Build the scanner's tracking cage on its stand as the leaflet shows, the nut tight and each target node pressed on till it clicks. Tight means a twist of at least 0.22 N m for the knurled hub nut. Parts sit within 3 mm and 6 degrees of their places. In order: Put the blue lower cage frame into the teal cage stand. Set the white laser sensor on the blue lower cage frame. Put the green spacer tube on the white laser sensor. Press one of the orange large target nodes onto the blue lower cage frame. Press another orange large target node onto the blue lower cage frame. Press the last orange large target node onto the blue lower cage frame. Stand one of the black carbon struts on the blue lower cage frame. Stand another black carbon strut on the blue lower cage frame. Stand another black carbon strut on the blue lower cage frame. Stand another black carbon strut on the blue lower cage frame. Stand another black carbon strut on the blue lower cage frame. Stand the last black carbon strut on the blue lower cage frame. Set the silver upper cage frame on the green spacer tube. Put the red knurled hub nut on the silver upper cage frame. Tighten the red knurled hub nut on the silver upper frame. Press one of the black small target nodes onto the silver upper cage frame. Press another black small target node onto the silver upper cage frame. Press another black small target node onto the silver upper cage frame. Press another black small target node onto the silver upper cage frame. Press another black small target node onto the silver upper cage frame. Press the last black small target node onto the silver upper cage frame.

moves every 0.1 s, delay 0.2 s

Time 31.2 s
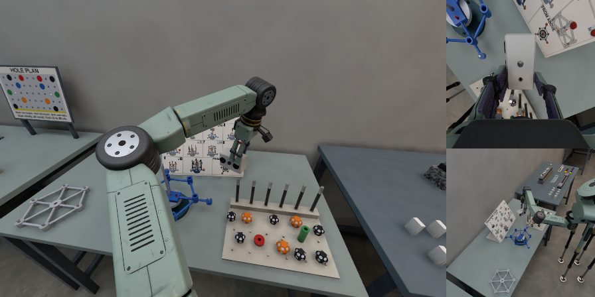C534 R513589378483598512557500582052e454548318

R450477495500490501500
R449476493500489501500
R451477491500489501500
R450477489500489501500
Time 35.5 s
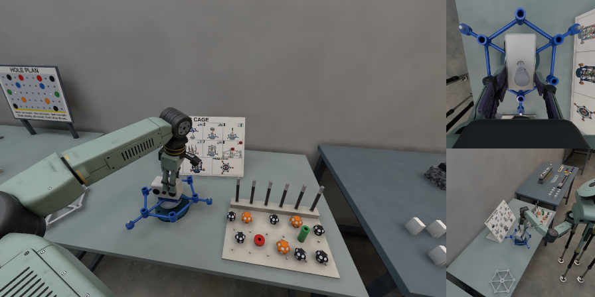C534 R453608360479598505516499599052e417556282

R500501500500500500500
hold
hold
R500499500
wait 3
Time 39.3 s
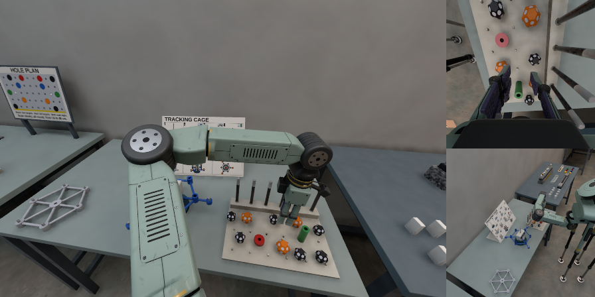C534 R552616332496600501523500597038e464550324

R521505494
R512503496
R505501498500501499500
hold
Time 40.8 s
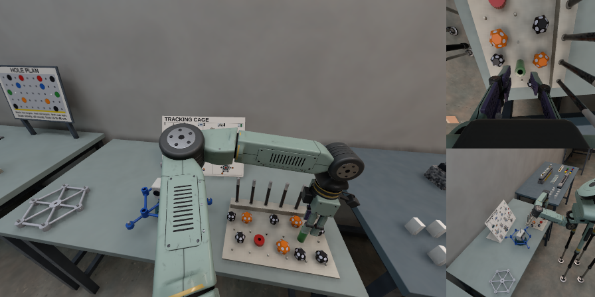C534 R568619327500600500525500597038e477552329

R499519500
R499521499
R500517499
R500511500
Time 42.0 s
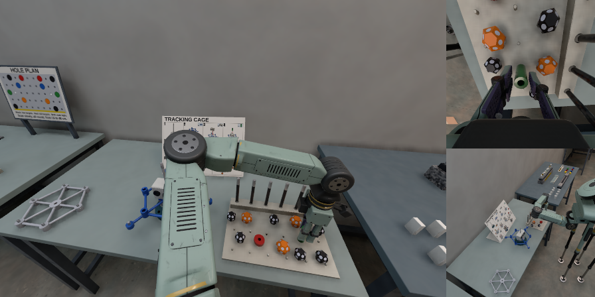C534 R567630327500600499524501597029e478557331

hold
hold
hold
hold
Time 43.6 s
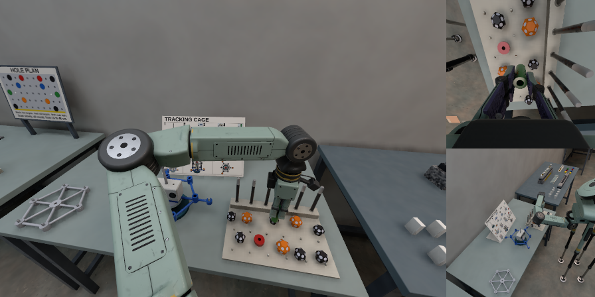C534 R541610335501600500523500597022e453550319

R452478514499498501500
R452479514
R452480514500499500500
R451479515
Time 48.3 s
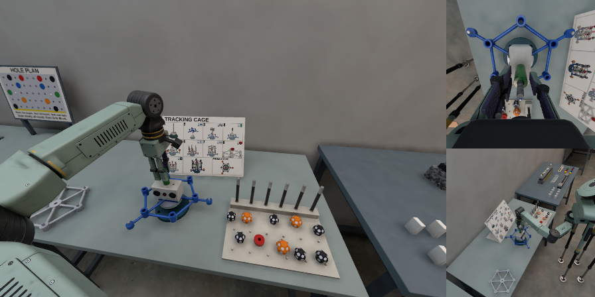C534 R447597362500600500515500599038e416554279

R500499500
R500493500
R500484500
R500473500
R501467500
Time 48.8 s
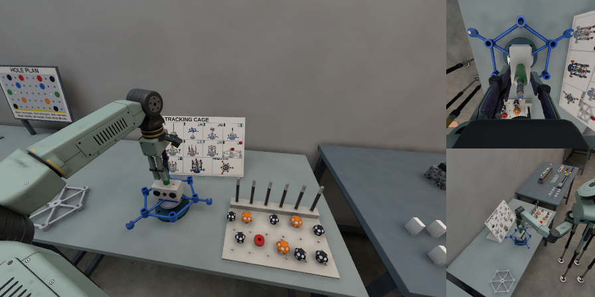C534 R447595362500600500515500599038e416554279

R503472499
R507482497
R517495492
R529504487500501500500
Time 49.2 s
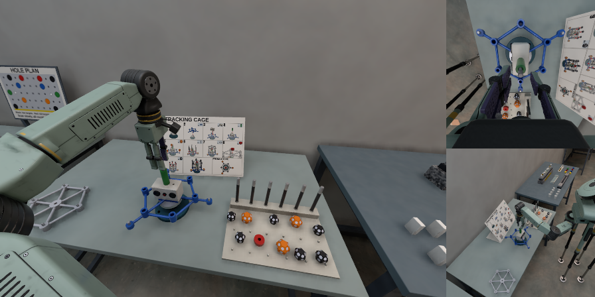C534 R448583361500600500515500599038e419548280

R540512483500503500500
R547517481500504500512
R549520480500505500500
R549521479499505500500
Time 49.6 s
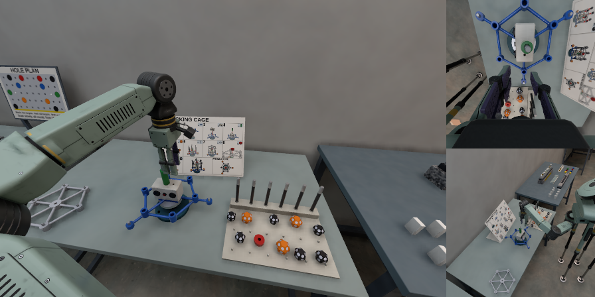C534 R461586355500600500518500598038e419547279

R549521479499506499500
R548521480500506499500
R548522480500506499500
R547522480499506499500
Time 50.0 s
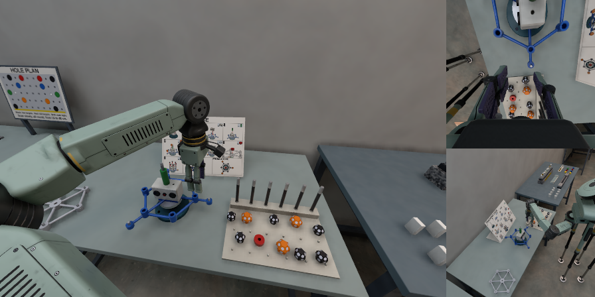C534 R483595347499600500526500597050e420548282

R547523480499506499500
R548523480500506499500e515513531
R548522480500505499500e518516535
R547522480500505499500e523509533
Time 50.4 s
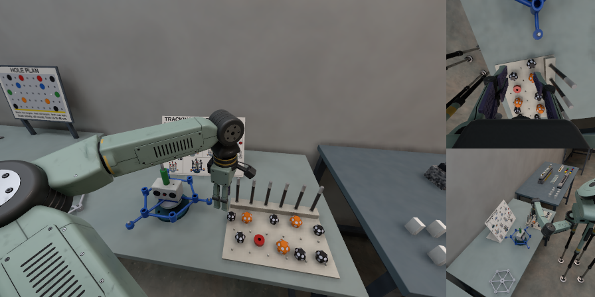C534 R503605338499600500534500594050e425549291

R547523480500506500500
R548523480500506500500
R548523480500506499500
R546522480500506499500
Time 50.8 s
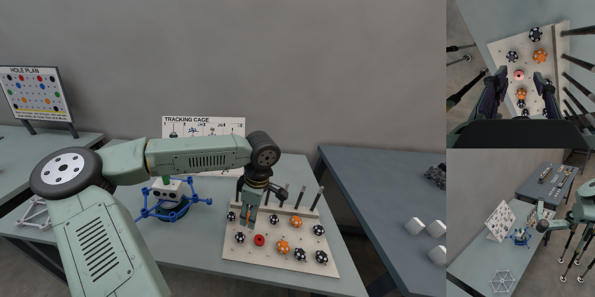C534 R524615329499600500542500591050e435552306

R542520482500505499500
R534516486500504499500
R525512490500503499500
R515507494
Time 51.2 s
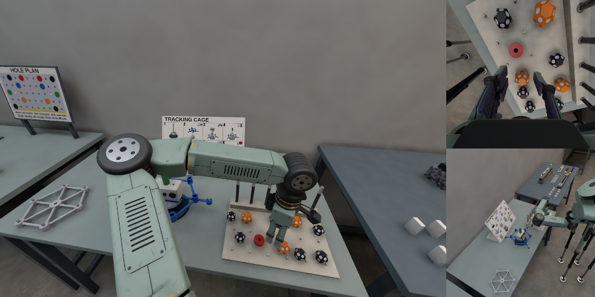C534 R543624321499600500549500587050e451553319

R507503497500501499500
hold
hold
hold
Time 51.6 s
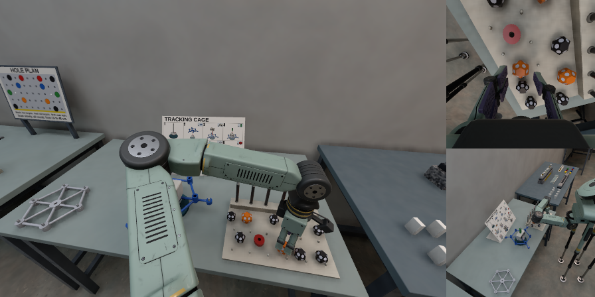C534 R548627319500600500551500586050e459554323

hold
R500506500
R500512500
R500518500
R500521500
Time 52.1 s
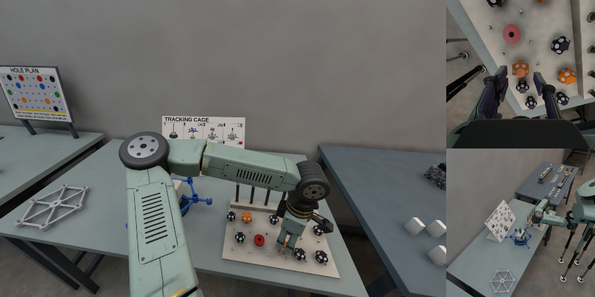C534 R548627319500600500551500586050e459554324

R500518500
R500511500
R500505500
hold
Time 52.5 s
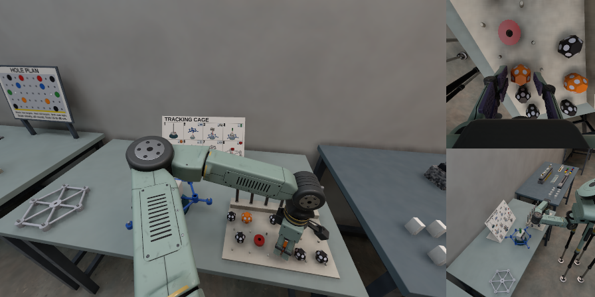C534 R548635319500600500551500586050e460558325

hold
R499500500500500500460
R499500500500500500460
R500500500500500500460
R500500500500500500460
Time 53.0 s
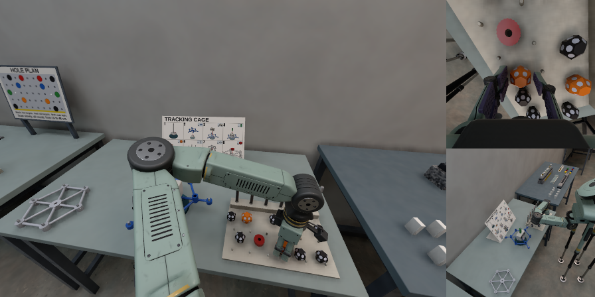C534 R548637319500600500551500586050e460559325

R500500500500500500462
hold
hold
hold
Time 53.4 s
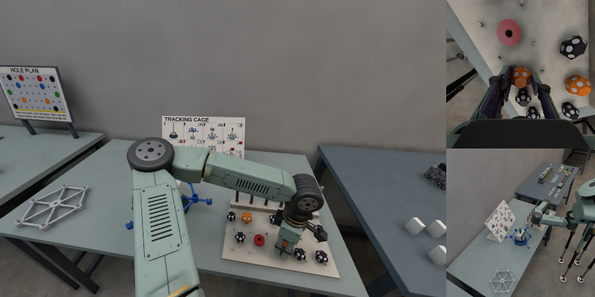C534 R548637319500600500551500586038e460559325

hold
hold
R500493500
R499484501
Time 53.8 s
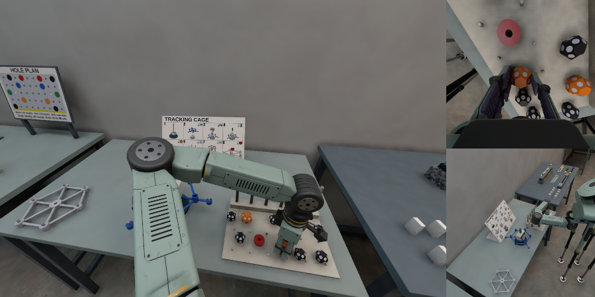C534 R548637319500600500551500586037e460559325

R493472505
R486463510499501500500
R477461517499503500500
R468465523500505501500
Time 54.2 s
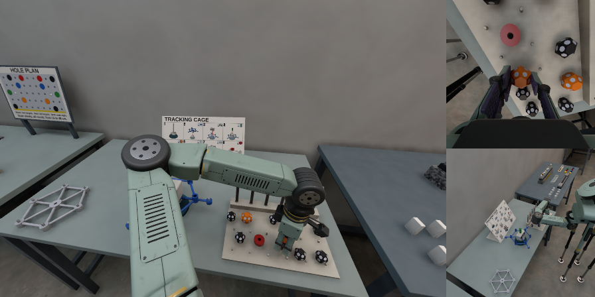C534 R547630320500600500551500586037e457555323

R460471527500506501500
R458477529500507500500
R456482531500507500500
R456486531500507501500
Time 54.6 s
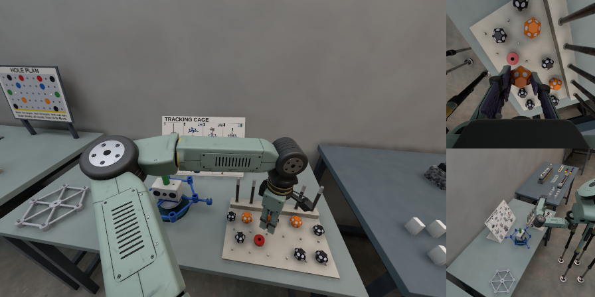C534 R534615329500600500557500582037e445552314

R454488532500508501500
R454490532500508501500
R453491533500508501500
R453492533501507501500
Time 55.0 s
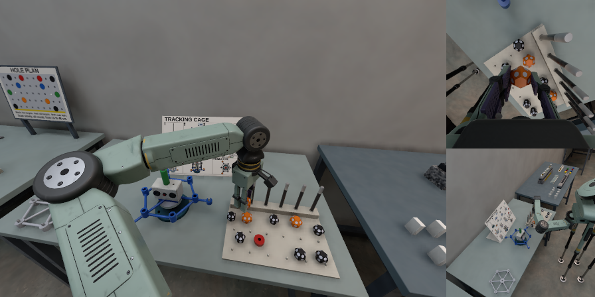C534 R515608342501600499566500575037e433556305

R453494533501507501500
R455495532500507500500
R454496533500507500500
R454497532501508501500e497492492
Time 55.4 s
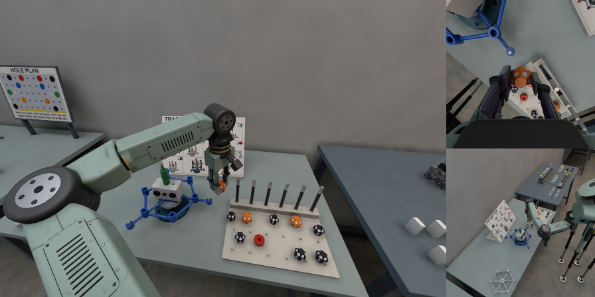C534 R495604356500600500574500568037e426559299

R452498533501508501500e499489494
R454497533501507501500
R453499533501507501500
R454502533501507501500
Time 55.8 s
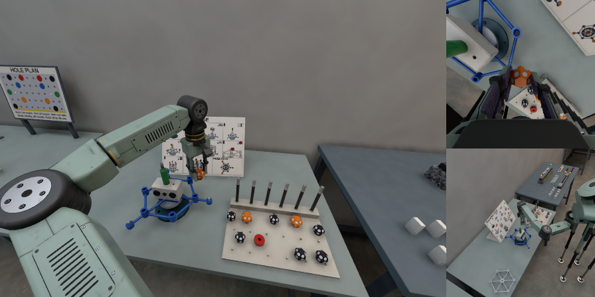C534 R474603370500600499581500559037e425558296

R453504533501507501500
R454505533501508501500
R456509532501508501500
R458514531501507501500
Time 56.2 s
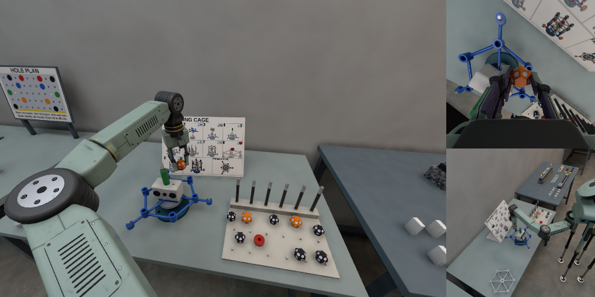C534 R454603384500600499587500550037e427560300

R465521526501506501500
R474525520501505501500
R486521511501504501500
R495515505
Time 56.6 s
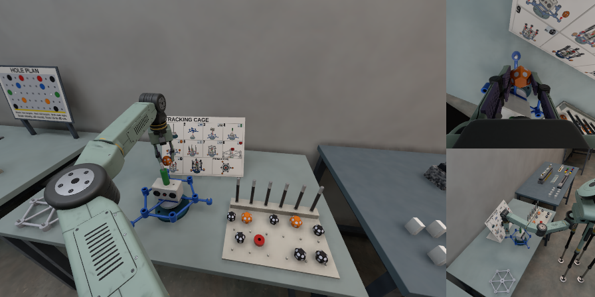C534 R436609396501600499592500540037e432564308

R500508502501501501500
hold
hold
hold
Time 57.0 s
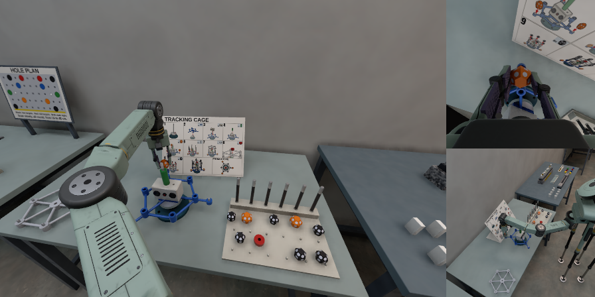C534 R432616399500600500593500536037e433568310

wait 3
R500502500
R500506501
R500509501
R501510500
